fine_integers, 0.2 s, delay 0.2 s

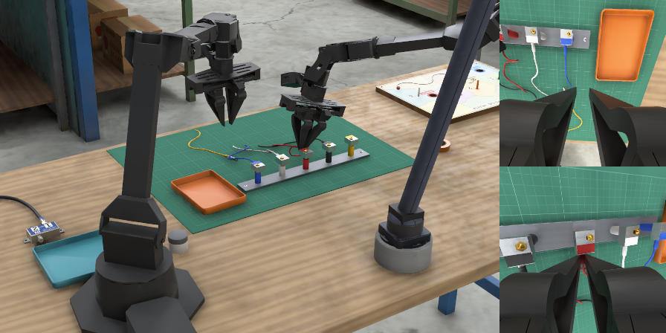R 396 3 47, -5 30 -95, -13 94 31, 4. L 420 167 129, 1 -1 -100, -14 99 -1, 15. Camera -1040 736 818, 82 -35 -45, -39 -92 -1
39637,325,4669,2082,-30661,-4837,445,41995,16708,12851,-2205,31232,-170,1545

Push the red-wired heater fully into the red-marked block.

39648,330,4663,2058,-30684,-4875,1993,41990,16708,12835,-2205,31235,-165,1539
